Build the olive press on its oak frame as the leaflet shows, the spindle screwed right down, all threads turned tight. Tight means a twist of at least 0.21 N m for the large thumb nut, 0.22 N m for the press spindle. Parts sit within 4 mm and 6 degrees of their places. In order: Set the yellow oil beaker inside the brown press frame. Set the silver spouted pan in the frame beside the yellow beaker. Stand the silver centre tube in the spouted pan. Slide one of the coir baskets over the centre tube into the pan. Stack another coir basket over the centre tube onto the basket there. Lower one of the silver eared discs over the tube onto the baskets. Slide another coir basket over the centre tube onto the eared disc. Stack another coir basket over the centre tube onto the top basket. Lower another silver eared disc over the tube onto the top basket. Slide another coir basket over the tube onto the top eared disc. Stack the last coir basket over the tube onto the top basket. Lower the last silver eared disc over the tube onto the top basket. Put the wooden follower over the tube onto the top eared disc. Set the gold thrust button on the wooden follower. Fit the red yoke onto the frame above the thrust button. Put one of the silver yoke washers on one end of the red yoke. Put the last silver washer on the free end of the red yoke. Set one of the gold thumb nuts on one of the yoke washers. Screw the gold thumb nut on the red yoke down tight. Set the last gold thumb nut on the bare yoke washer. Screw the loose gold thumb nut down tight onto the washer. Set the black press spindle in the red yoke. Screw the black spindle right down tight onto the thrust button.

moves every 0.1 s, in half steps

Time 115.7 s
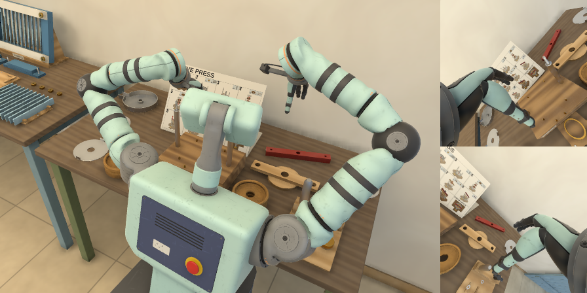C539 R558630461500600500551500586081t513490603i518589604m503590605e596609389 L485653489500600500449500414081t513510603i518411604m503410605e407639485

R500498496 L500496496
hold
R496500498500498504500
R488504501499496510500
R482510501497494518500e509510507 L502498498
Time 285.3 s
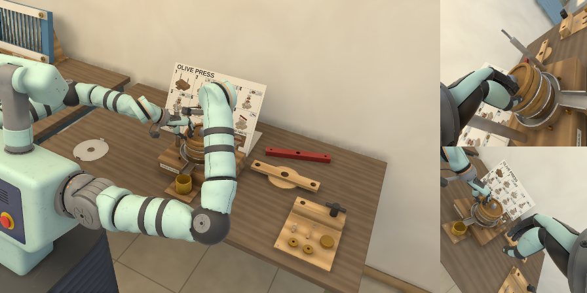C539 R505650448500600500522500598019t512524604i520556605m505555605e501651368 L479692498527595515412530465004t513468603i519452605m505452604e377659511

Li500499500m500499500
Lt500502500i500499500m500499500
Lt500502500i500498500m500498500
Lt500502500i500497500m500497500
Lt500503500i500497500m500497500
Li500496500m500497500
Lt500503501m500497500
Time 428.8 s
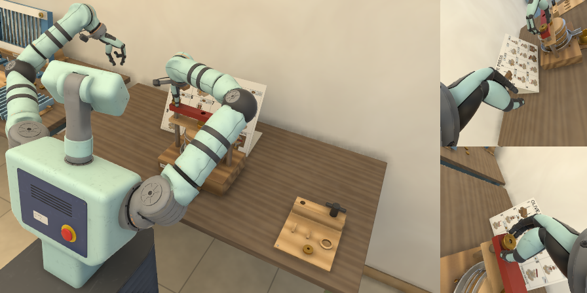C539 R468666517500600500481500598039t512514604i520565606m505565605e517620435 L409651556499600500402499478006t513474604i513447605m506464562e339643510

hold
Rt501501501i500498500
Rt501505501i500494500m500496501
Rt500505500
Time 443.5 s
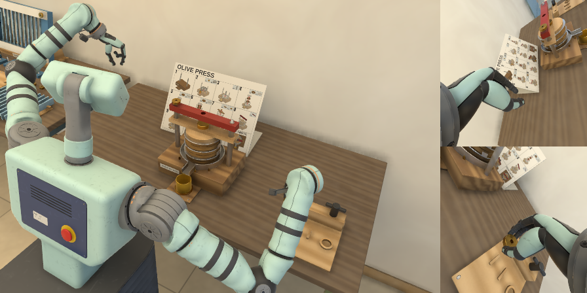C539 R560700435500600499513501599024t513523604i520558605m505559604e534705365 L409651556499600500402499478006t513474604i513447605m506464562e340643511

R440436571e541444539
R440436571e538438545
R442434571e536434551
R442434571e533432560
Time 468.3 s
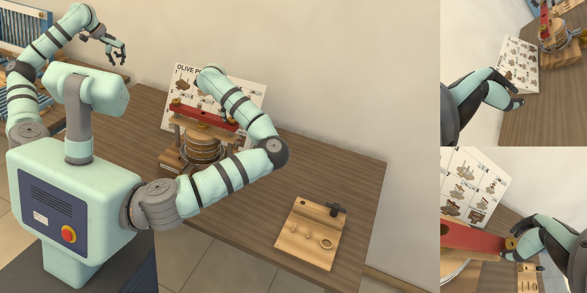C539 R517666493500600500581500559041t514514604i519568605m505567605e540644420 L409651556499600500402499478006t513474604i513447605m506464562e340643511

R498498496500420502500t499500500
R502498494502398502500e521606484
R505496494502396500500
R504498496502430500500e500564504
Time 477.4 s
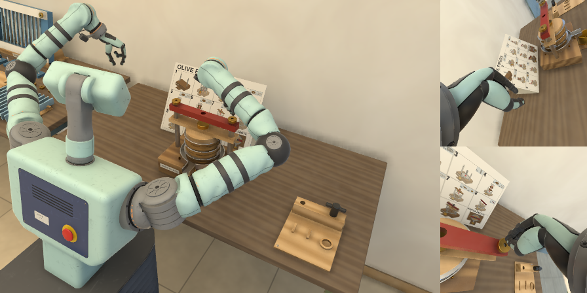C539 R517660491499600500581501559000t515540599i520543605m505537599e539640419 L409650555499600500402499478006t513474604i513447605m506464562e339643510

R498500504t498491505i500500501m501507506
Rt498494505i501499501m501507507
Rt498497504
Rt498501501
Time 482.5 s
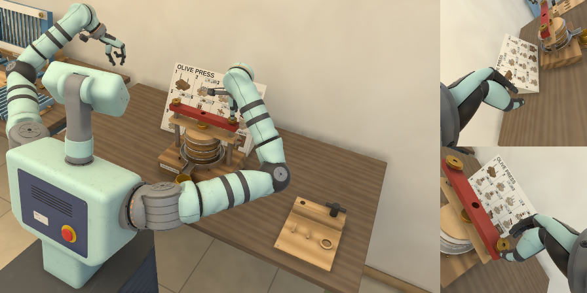C539 R518661492500600500513500599038t513514605i520565606m506565606e543662418 L409651556499600500402499478006t513474604i513447605m506464562e340643511

R503498494
R505498492
R505498494
R502498496
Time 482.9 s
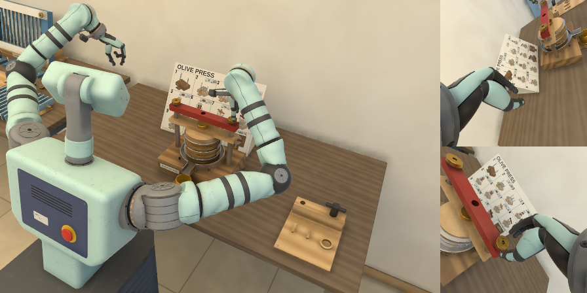C539 R519661491500600500513500599038t513514605i520565606m506565606e544663417 L409651556499600500402499478006t513474604i513447605m506464562e340643511

hold
hold
R496506498
R492514499502498500500
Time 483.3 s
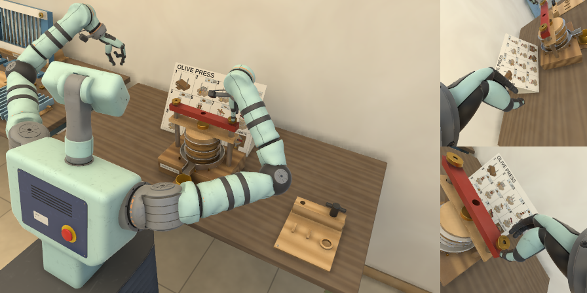C539 R518662491500600500513500599038t513514605i520565606m506565606e544663417 L409651556499600500402499478006t513474604i513447605m506464562e340643511

R494520498
R496520498
R500512498
R500502498
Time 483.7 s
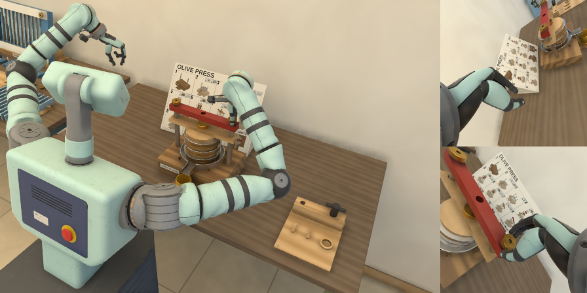C539 R518666491500600501513499599038t513514605i520565606m506565606e544666416 L409651556499600500402499478006t513474604i513447605m506464562e340643511

hold
hold
Rt500507500i500495500m500494500
hold
Ri500494500m500494500
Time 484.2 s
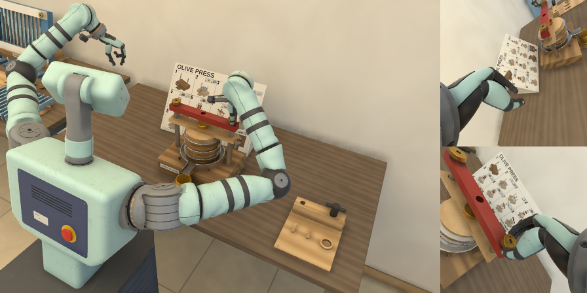C539 R518666491500600500512500599029t513519605i520561606m506560606e544666416 L409651556499600500402499478006t513474604i513447605m506464562e340643511

Rt500505500i500494500m500494500
Rt500500499i500494500m500494500
Rt500506499i500497499m500497499
Rt502519494i499491497m499492496
Rt503531488i498486495m499487493
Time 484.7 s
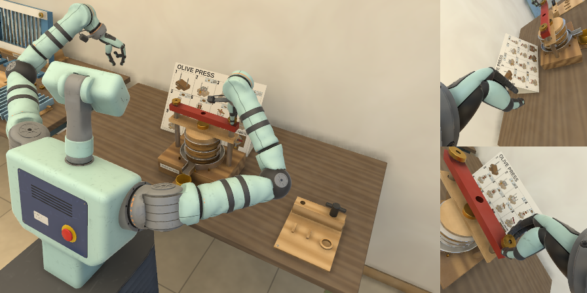C539 R518666492500600500512500599024t513520605i520557605m506556605e544666416 L409651556499600500402499478006t513474604i513447605m506464562e340643511

R500496496500516500500t504534485i498484494m499486493
R500496496500546500500t504533486i498483494m499486494
R498496498500566500500e497452506
R500496498500572500500m500485494
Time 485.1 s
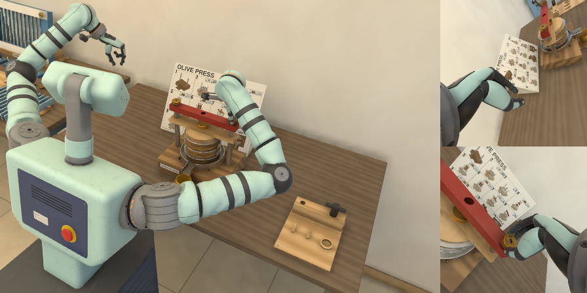C539 R518666491500600500541500591021t507523604i521556605m504556605e544660416 L409651556499600500402499478006t513474604i513447605m506464562e340643511

R502496498500572500500t511531487
R502496496500572500500t514531487m500484493
R502496496500556500500t517531487
R502494496500528500500t519531486
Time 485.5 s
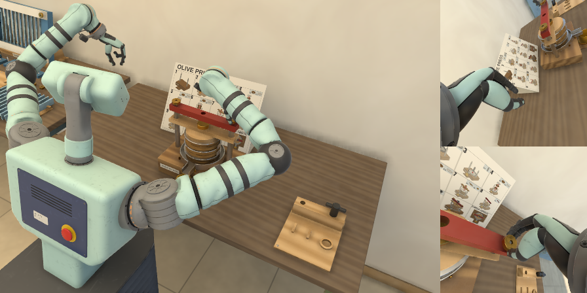C539 R518666492500600500579500562019t502524603i521554604m507557605e541646418 L409651557499600500402499478006t513474604i513447605m506464562e340643511

R502494494
Rt521532486m497483492
hold
R500496496500500500500t522532485
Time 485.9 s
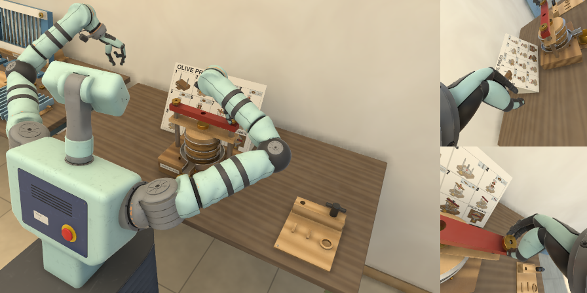C539 R518666492500600500580500560019t503523603i522554605m505556605e541645418 L409651557499600500402499478006t513474604i513447605m506464562e340643511

hold
Rt521532485i495483494m501487495
Ri495481493
hold
Rt515524491i496486495m501492496
Rt505507499i498496499m500497499
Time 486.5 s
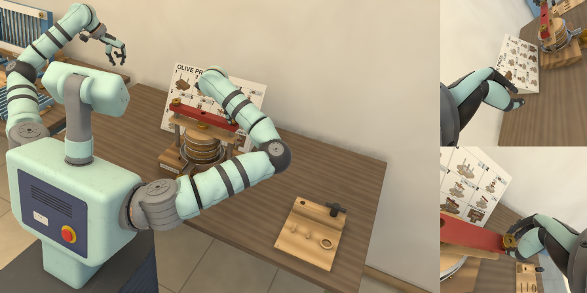C539 R518666491500600500580500560019t506524603i523556605m504554604e541645418 L409651556499600500402499478006t513474604i513447605m506464562e340643511

Rt500499500i499501500m499500500
Rt500499500i500502500m499501500 L498498498
Rt501499500i500502500m500502500
Rt502499500i500503500m500503500
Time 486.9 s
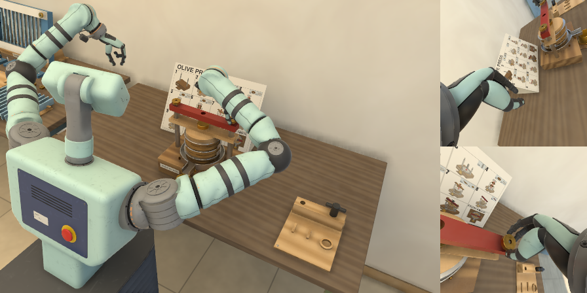C539 R518666491500600500580500560024t504521603i523558605m503555604e541645419 L409651556499600500402499478006t513474604i513447605m506464562e340643511

Rt504493500i500506500m500507500
R498498498t507491500i499506500m501511500
Rt508492500i498504500m502509500
Rt505498501i498501500m502503501
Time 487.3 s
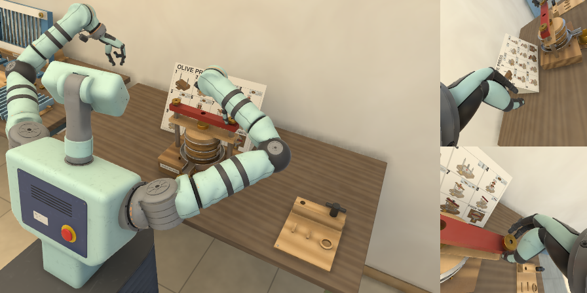C539 R518666492500600500580500560040t510513604i522565605m504566605e541645419 L409651556499600500402499478006t513474604i513447605m506464562e340643511

R500490496
R504468496500502500500i499500500
R513452489t500498500i499503500m500502500
R542466470500496500500
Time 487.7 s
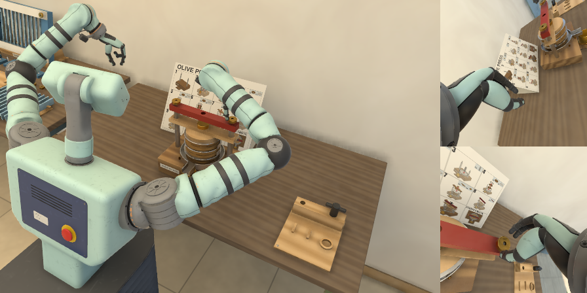C539 R519661491500600500581500559040t512513604i520565605m505566605e540641418 L409651556499600500402499478006t513474604i513447605m506464562e340643511

R572492452500490500500
R586516445500488500500i500501500e534552427
R588530445500488500500
R584536447500488500500
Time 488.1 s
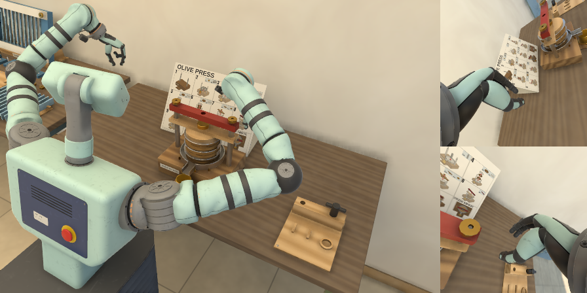C539 R536664480499600500576500565044t512511604i520567605m505568605e546649401 L409651556499600500402499478006t513474604i513447605m506464562e340644511

R582536447500486500500
R580536447500486500500
R582538447500488498500e500518422 Le504502504
R582540447500488498500e494508426
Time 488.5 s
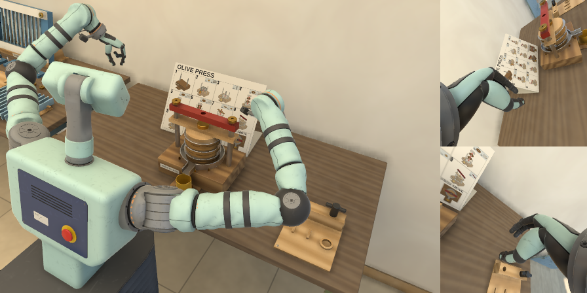C539 R554672469500600501569500573044t512511604i520567605m505568605e548654381 L409651556500600500402500478006t513474604i513447605m506464562e340644511

R582540449500486500500e488494429
R582540447500486500500e485486439
R580540445498486498500e484482449
R580542447498486498500e485480465
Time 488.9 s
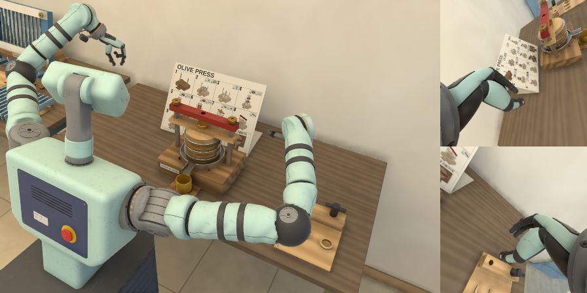C539 R573681458500600500560500580044t512511604i520567605m505568605e544651367 L409651556499600500402499478006t513474604i513447605m506464562e340643511

R582540447500488500500e488486475
R580542445500488500500e499514486
R578544445500488500500
R576548446500486498500
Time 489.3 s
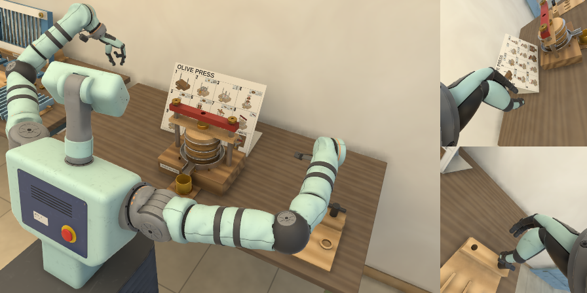C539 R591690447499600501553500585044t512511604i520567605m505568605e543653362 L409651556499600500402499478006t513474604i513447605m506464562e340643511

R570554450500486498500
R551554464498492498500
R530548477498496498500
R513530489
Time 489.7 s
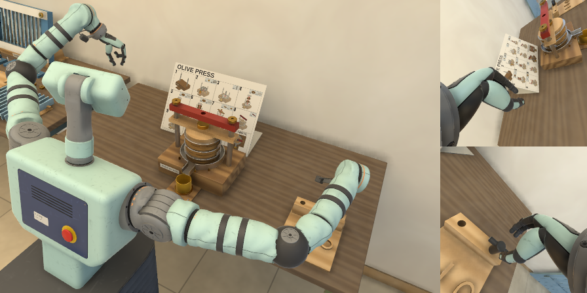C539 R603702439499600501546500589044t512511604i520567605m505568605e545665363 L409651556499600500402499478006t513474604i513447605m506464562e340643511

R502512494
hold
R496498498
hold
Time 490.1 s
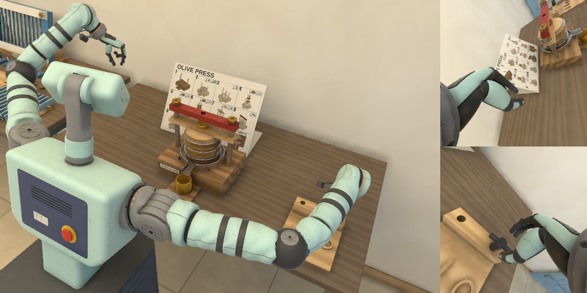C539 R604704438500600500546500589044t512511604i520567605m505568605e545666363 L409651556499600500402499478006t513474604i513447605m506464562e340643511

hold
hold
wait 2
R494494498
hold
